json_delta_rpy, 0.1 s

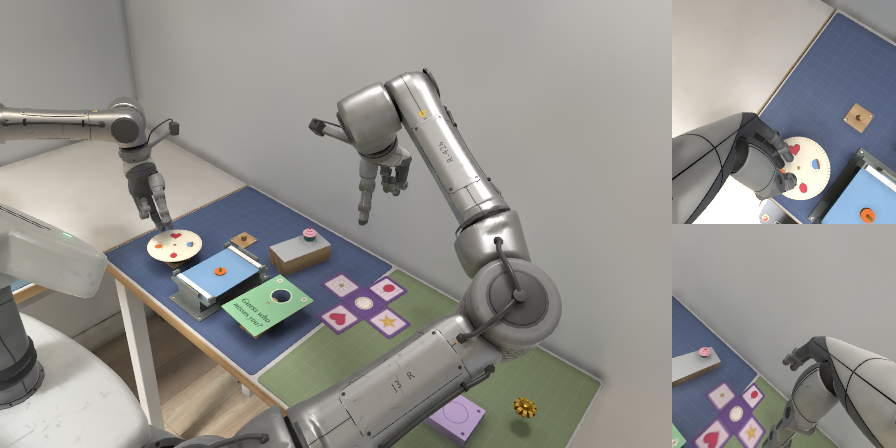R 664 -116 1091, 0 0 -100, 100 0 0, 104, tips 9 -10 133, 26 112 135, 7 113 135, -11 44 71. L 565 330 912, -29 -70 -65, -33 -57 76, 15, tips 16 -35 134, 25 -66 135, 7 -66 135, -11 -44 72. Base. Camera -104 -460 1614, 72 40 -57, 52 -85 7

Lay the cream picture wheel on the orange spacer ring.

{"left": {"position": {"x": 0.4, "y": 7.0, "z": -1.2}, "rotation": {"roll": -1.2, "pitch": 1.9, "yaw": 2.8}}}
